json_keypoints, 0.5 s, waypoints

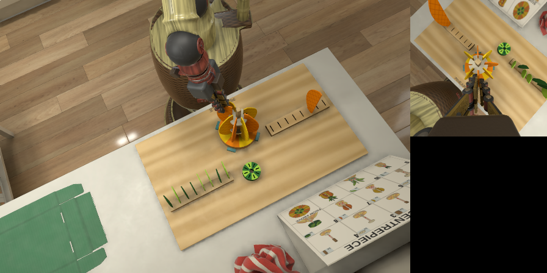R 384 54 180, 11 24 -96, 90 -43 0, 2. Camera 780 29 1028, -34 -4 -94, 12 99 -8
{"arm": {"points": [370.2, 24.9, 295.5, 374.1, 58.9, 180.0, 393.7, 49.5, 179.9]}}

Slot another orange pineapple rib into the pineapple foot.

{"arm": {"points": [370.1, 25.7, 292.3, 374.9, 59.2, 176.7, 393.0, 50.7, 176.7]}}
